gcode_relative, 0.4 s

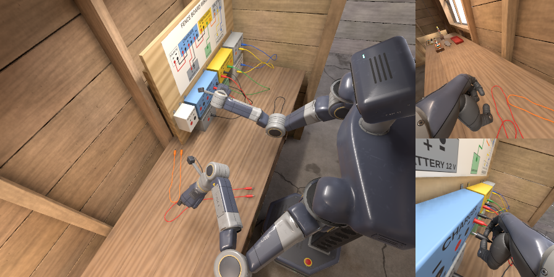R 674 -308 185, 40 -24 -88, 0 -97 26, 1, tips 19 35 106, 19 57 109, 7 45 62, -10 43 56, -22 42 51. L 554 280 179, 42 -13 -90, -29 -96 0, 11, tips 17 -29 107, 17 -65 108, 6 -43 74, -10 -41 66, -22 -39 59. Base. Camera 201 473 1047, 37 -46 -81, -89 -44 -16

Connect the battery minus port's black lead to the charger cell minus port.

T1 G91 G1 X6.3 Y1.9 Z0.5 A0.0 B5.9 C-1.3 S0.0
T2 G91 G1 X0.0 Y0.0 Z0.0 A0.0 B0.0 C0.0 S10.0
